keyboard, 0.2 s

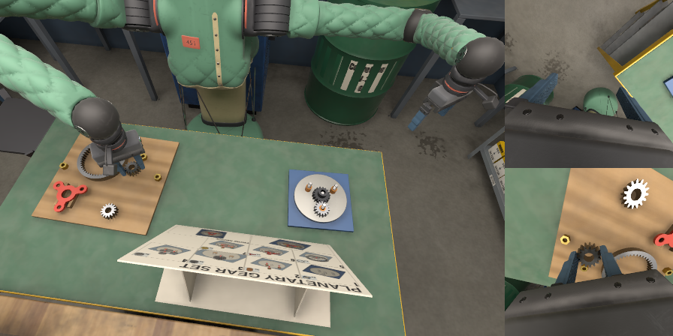R -324 670 389, 0 100 0, -91 0 -42, 41. L 521 617 531, 0 100 0, -88 0 -47, 110. Camera 746, 1 86 50, 100 -2 0

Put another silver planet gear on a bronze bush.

R> d20 r19 s2 q1 x10
